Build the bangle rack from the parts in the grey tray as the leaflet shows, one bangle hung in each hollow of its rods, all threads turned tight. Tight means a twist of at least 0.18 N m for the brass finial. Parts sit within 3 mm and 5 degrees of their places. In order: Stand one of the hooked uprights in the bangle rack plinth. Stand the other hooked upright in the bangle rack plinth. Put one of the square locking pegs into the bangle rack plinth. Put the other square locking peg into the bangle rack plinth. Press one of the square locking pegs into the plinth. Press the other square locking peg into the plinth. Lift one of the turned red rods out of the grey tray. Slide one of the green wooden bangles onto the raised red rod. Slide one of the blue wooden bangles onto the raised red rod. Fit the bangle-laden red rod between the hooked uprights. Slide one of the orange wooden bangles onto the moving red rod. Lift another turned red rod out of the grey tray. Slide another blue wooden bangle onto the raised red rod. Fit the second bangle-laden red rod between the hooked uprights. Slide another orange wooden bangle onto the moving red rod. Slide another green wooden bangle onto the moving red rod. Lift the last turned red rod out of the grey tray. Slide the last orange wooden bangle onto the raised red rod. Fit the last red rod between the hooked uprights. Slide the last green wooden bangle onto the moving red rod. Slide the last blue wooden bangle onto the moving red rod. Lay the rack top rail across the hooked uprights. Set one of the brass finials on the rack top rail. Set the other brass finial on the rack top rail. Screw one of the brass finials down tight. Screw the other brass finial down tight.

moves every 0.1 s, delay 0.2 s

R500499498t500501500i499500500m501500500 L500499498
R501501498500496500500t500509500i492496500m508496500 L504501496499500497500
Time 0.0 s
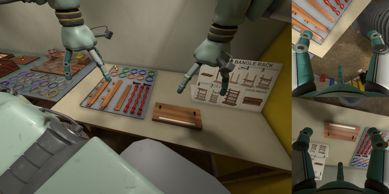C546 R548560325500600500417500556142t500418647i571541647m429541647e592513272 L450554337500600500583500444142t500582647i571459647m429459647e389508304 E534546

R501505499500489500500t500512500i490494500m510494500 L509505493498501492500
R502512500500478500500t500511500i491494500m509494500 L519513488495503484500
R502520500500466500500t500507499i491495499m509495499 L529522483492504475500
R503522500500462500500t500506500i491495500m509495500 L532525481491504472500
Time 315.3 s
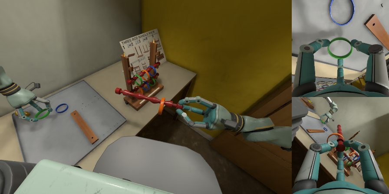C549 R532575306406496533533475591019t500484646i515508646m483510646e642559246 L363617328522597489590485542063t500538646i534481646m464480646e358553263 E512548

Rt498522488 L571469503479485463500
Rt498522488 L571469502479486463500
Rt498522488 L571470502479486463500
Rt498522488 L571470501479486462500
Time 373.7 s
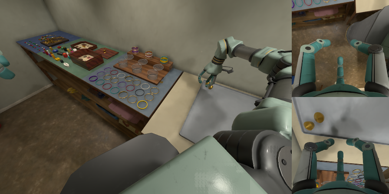C549 R604617387498600499419498442037t500473647i523513647m477513647e616547318 L425530293521595522596484478059t500538647i532481647m468481646e378497223 E472548

R532510517
R518505509
hold
hold
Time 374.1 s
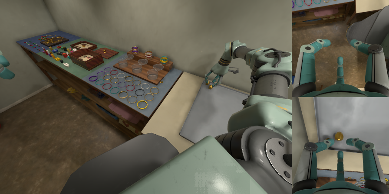C549 R619623395499600499419499442037t500473647i523513647m477513647e607549326 L425530293521595521596484478059t500538647i532481647m468481646e378497223 E472548

hold
hold
hold
hold
hold
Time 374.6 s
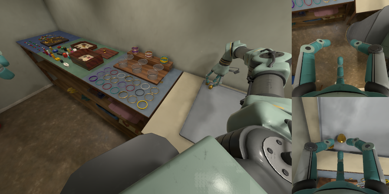C549 R621623396500600500419500442037t500473647i523513647m477513647e605550328 L425530293521595522596484478059t500538647i532481647m468481646e378497223 E472548

R499497498
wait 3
R501503496
R502508494
R503515493
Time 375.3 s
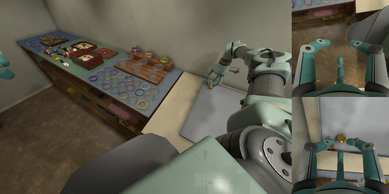C549 R620623396500600500419500442037t500473647i523513647m477513647e606550328 L425530293521595521596484478059t500538647i532481647m468481646e378497223 E472548

R502517495
R501516496500501500500
R499512498
R499506498
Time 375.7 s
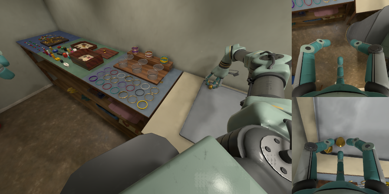C549 R621628394500600500419500442037t500473647i523513647m477513647e606552327 L425530293521595522596484478059t500538647i532481647m468481646e378497223 E472548

hold
hold
hold
Rt500505500i495497500m505497500 Lt500491500i492504500m506504501
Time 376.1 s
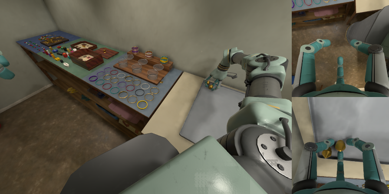C549 R622631394500600500418500442037t500473647i523513647m477513647e606554328 L425530293521595521596484478059t500538647i532481647m468481646e378497223 E472548

Lt500498499i497501499m501501500
Rt500505500i495497500m505497500 Lt500493498i491505497m508505498
Rt500505500i495497500m505497500 Lt500495500i496503500m504503500
Rt500505500i495497500m505497500 Lt500497501i498502501
Rt500502499i496498498m504498498 Lt500497501i498501501m502501501
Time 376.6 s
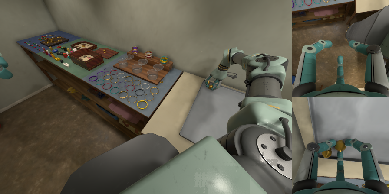C549 R622631394500600500418500442027t500478647i519511647m481511647e606554328 L425530293521595522596484478049t500533646i527484646m472484646e378497223 E472548

Rt500507496i489494494m510494494 Lt500497499i497502499m504502499
Rt500513494i483490490m517490490 Lt500491497i489506496m511506496
Rt500514493i482490489m518490489 Lt500498499i497501499m503502499
Rm518490490 Lt500494499i493504498m507504498
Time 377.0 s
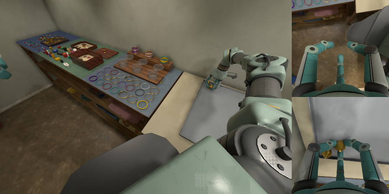C549 R622631394500600500418500442023t500480646i517510647m483510647e606554328 L425530293521595521596484478037t500527646i523487646m477487646e378497223 E472548

R499495498i483490490 L495502498500497498500t500503502i505497503m495497503
R499490498 L488507498498491495500i505497502m495497502
R498481498 L475516499496481489500m495497502
R496471496500498499500 L460526500493470483500
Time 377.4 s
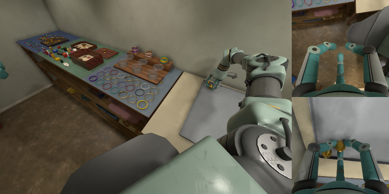C549 R621631394500600500418500442022t500481646i516509646m483509646e606554328 L424530293522595522596483480030t500524646i519489645m480489646e377497223 E472548

R487466492500494500500 L448534499492461478500
R474467485500488500500 L441540498490455476500
R459473476500481500500 L440543493489453476500
R446480469500474500500 L442546488488454477500
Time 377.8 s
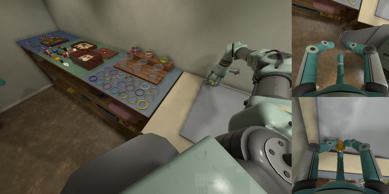C549 R619622393500600500421500439022t500481646i516509646m484509646e609550325 L410540293533591524591462518037t500526647i523487646m477487647e370507217 E472548

R438485465500469500500 L445548482487455478500e486542462
R434488463500468500500 L446550477486456479500e491539461
R433488463500467500500 L447551473485457480500
R433488463500467500500 L448551470484458481500
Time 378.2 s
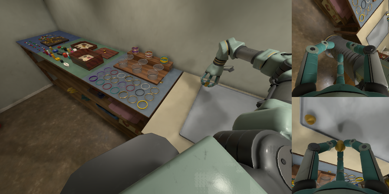C549 R600615383500600500444500417022t500481646i517508646m483510646e618548316 L390556290543584532552448568037t500526647i523487646m477487647e362525205 E472548

R432487463499467501500i482493491m517489490 L451550466484458482500
R433488463499468501500 L456548460484459484500
R433489462499468501500e486487516 L460546454484460485500
R433488463500467501500e482482520 L464544449484462486500
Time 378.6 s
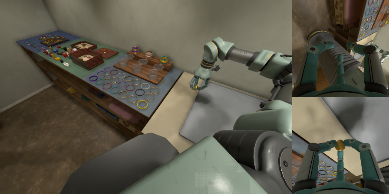C549 R576611370501600501481501402022t500481646i517508646m483510646e619548314 L372574280544581539497458591037t500526647i523487646m477487647e361538190 E472548

R434488463500467501500 L466543446484462487500
R434488463499468500500 L467543445483462487500
R434489463499468500500 L469541443483462488500
R434489464499468500500i482494491 L472537440484463489500
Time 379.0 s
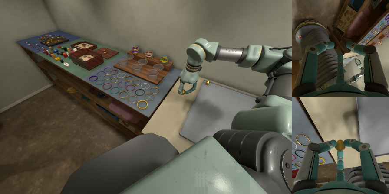C549 R552608358500600501522501402022t500481646i517508646m483510646e614543320 L358591262538582543448481583037t500526647i523487646m477487647e365549175 E472548

R435489465499468501500 L476531435484464490500e522526465
R438489466499469501500 L481525431484464492500
R447490470500474501500e451481526 L485522428484464493500
R461493477500480501500e460485518 L487520427484465493500
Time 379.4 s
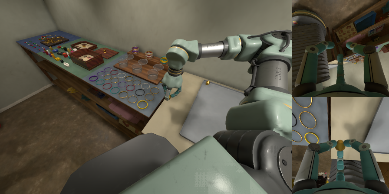C549 R529604345501600500558500418022t500481646i516509646m483510646e600536332 L348605240530586542415505552037t500526647i523487646m477487647e372559161 E472548

R477495486500488501500 L488518426484465493500
R490497494 L488516427484465494500
R497498498t500510496i484495493m515490492 L491512426485465495500
Rt500508497i487497495m513492494 L494505426485466497500e527499475
